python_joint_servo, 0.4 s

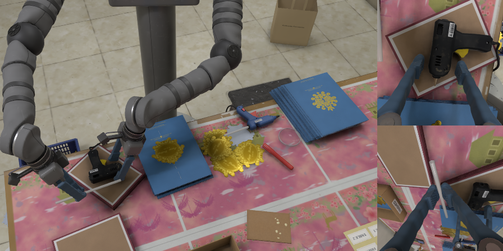R joints 71 23 -66 39 -120 91 45, 728 -219 117, 10 38 -92, -87 -42 -27, 5. L joints 58 2 -68 63 -144 82 -43, 601 -128 51, 12 -38 -92, -95 -30 0, 62. Camera 1278 51 1109, -62 4 -78, 5 100 1
right.servo_j([1.245, 0.405, -1.147, 0.682, -2.090, 1.597, 0.778])
right.gripper.move(0.005)
left.servo_j([1.005, 0.029, -1.183, 1.100, -2.511, 1.432, -0.748])
left.gripper.move(0.062)

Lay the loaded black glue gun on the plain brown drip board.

right.servo_j([1.248, 0.398, -1.144, 0.660, -2.081, 1.603, 0.761])
right.gripper.move(0.000)
left.servo_j([0.998, 0.018, -1.183, 1.080, -2.513, 1.413, -0.750])
left.gripper.move(0.022)
